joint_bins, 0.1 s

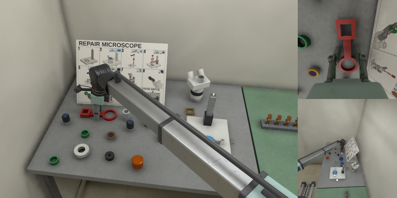R joints 43 87 271 275 7 -80 -47, 819 -687 18, 17 1 -99, 6 -100 0, 40. Torso joints 587. Base. Camera 486 142 891, 9 -73 -67, -99 -12 1

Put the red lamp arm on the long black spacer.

128 128 128 128 128 128 128 0 128 128 128 128
